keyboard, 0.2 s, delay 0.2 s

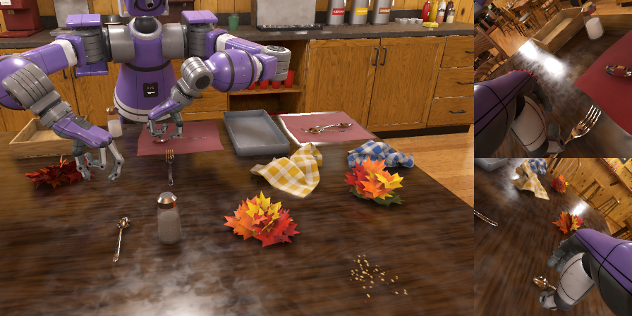R -302 385 712, 1 100 -7, 100 -1 -1, 42, tips 15 18 124, 24 75 125, 6 75 125, -10 40 66. L -207 423 989, 1 100 1, 100 -1 -7, 11, tips 17 -28 106, 18 -66 108, 6 -43 75, -10 -40 66. Base. Camera 1258, 0 44 90, 100 0 0

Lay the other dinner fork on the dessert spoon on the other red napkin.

R> d9 f15 s6 q1 L> d3 f10 s7 q3
